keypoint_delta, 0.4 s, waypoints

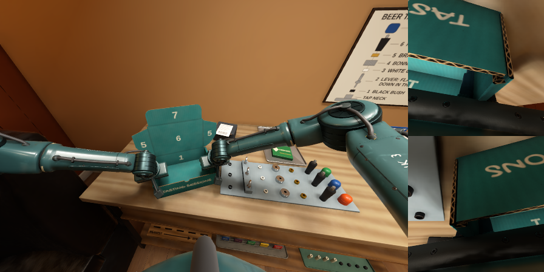R 28 491 428, -14 88 45, -96 0 -29, 9. L -205 490 368, -14 89 44, -95 0 -30, 9. Base. Camera 512, 0 59 81, 100 0 0

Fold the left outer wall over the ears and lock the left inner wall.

R500507500493498501502498503 L500530499503497506494497504 B500500500
